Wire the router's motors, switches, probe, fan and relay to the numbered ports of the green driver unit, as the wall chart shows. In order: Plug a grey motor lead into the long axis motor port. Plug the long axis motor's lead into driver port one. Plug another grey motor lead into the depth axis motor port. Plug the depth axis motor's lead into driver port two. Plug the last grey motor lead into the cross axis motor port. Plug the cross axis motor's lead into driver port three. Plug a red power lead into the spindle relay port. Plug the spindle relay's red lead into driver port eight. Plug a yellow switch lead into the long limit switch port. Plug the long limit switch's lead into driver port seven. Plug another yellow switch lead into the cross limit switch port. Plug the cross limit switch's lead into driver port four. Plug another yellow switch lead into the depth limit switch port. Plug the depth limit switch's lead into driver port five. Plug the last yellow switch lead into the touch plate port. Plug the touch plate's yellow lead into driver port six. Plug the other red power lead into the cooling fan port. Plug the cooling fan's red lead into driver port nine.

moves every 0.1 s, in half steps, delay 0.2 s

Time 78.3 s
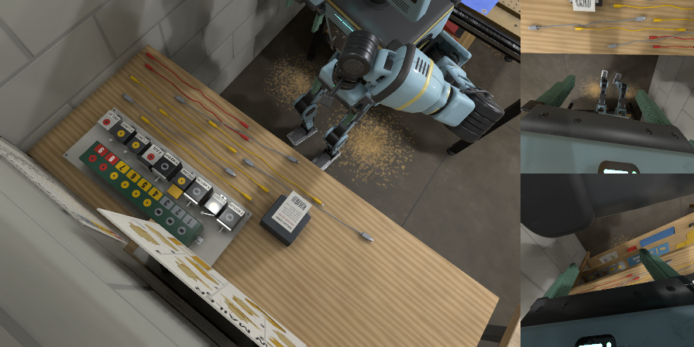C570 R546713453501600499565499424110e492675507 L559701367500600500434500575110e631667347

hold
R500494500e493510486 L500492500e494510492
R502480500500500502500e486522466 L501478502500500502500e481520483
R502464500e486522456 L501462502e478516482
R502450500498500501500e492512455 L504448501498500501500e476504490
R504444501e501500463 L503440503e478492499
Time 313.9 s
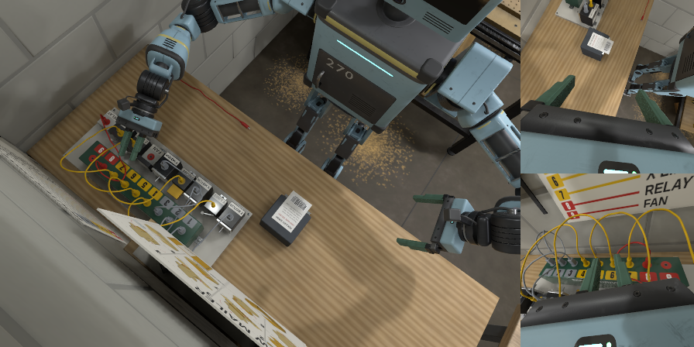C570 R419738342465541416408502539025e467720460 L603703293447581527546500589110e691697308

R572450517501506445500
R575476520503508443500
R574492524506510442500
R574504528508512440500
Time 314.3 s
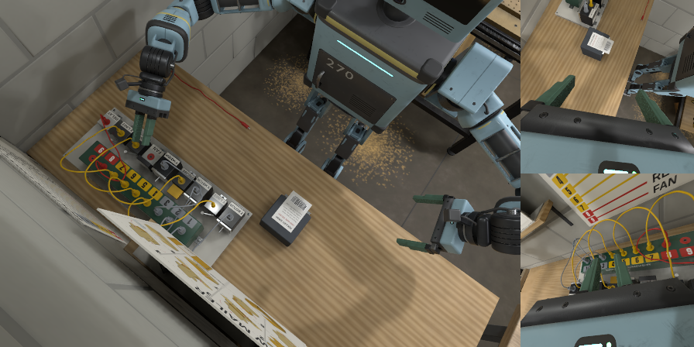C570 R434720347479552417418537544025e465712464 L603703293448581527546500589110e691697308

R573512532512514441500
R574520534513516444500
R574526536513518446500
R571536540517518446500
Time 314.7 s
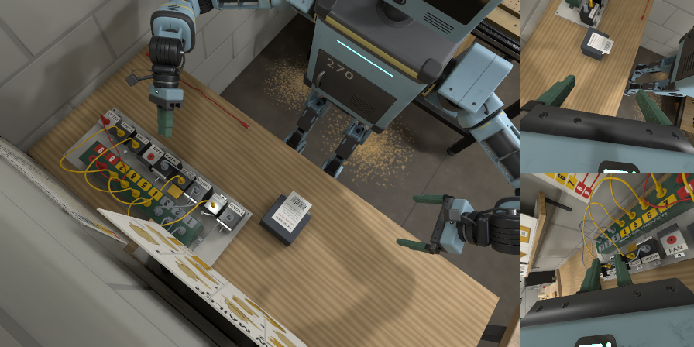C570 R450721354496563422446564554025e465710468 L603703293448581527546500589110e691697308

R570542543519520447500
R571548546519520447500
R571554548520520449500
R568558549522522450500
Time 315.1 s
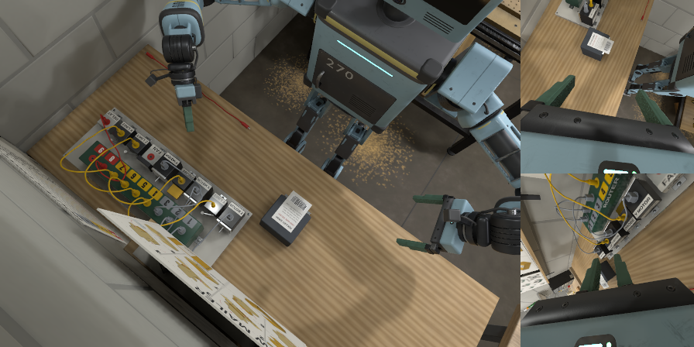C570 R466729363512570430483571568025e466709475 L603703293448581527546500589110e691697308

R568562551524522452500
R568566551526524453500
R568568551528524453500
R566568553529524456500
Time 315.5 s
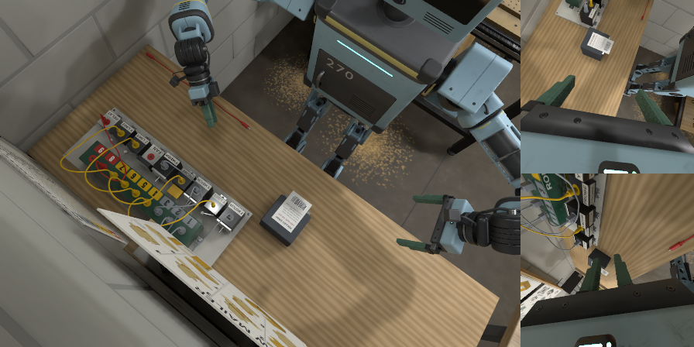C570 R481742374528574439520558579025e469707483 L603703293448581527546500589110e691697308

R566568553529524456500
R566568553531524456500
R564564552530524460500
R550550541526518469500
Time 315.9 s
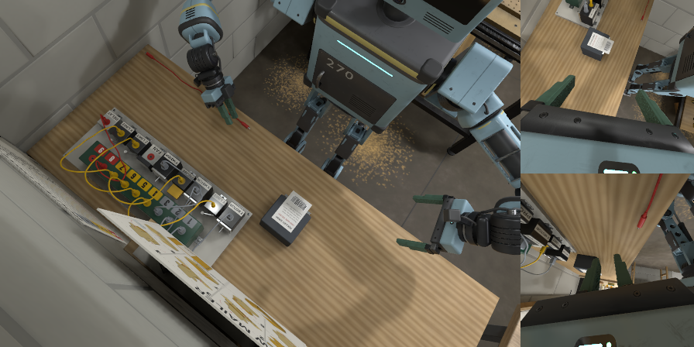C570 R495758385543574449551527582025e471706489 L603703293448581527546500589110e691697308

R536534529518512478500
R519518515509508488500
hold
hold
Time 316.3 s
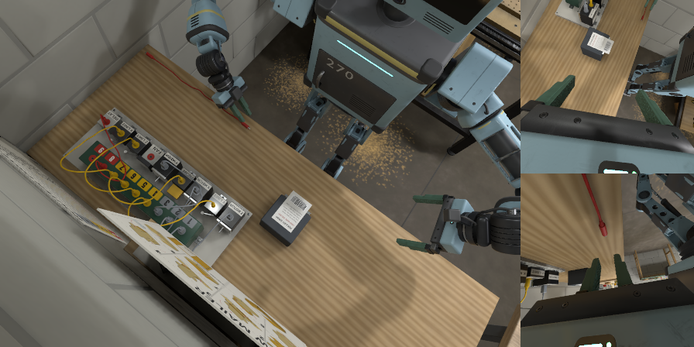C570 R505768393553572455564501577025e472706492 L603703293448581527546500589110e691697308

R498500500502498500500
hold
R500500500500500500500
hold
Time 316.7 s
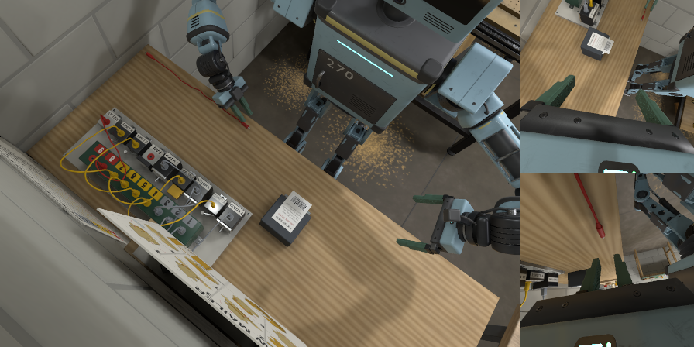C570 R505768393553572456564500577025e472707492 L603703293448581527546500589110e691697308

hold
R496538499
R494572501
R496570501e503532488
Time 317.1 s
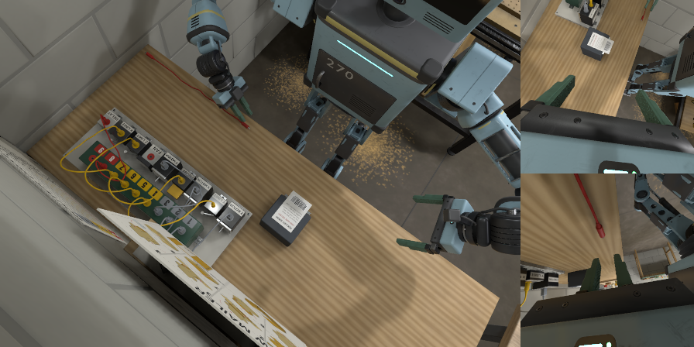C570 R505769393553572455564500576025e472707492 L603703293448581527546500589110e691697308

R498548500
R500530500
R501518502500498500500
R498508501
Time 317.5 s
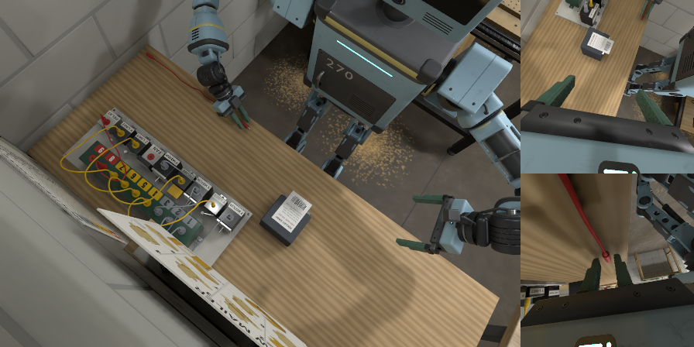C570 R505782393553572455564500577025e473713490 L603703293448581527546500589110e691697308

R498508501500500500475
hold
R500508500
hold
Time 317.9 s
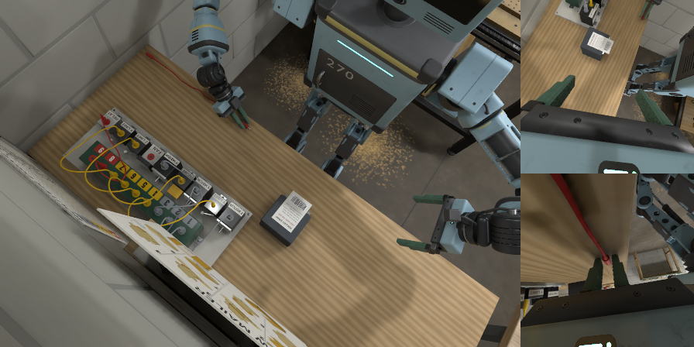C570 R504783393554571455564500577012e473714489 L603703293448581527546500589110e691697308

hold
hold
R500492500
R498472500501498502500
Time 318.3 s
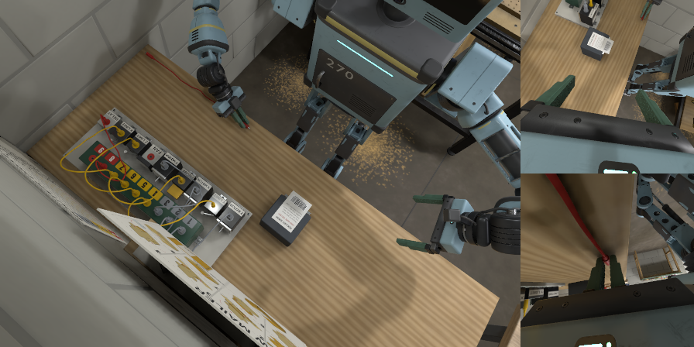C570 R504783393554571455564500577011e473714490 L603703293448581527546500589110e691697308

R493436496497492512500
R485412494495484521500
R470408489493474529500
R453414481492468535500
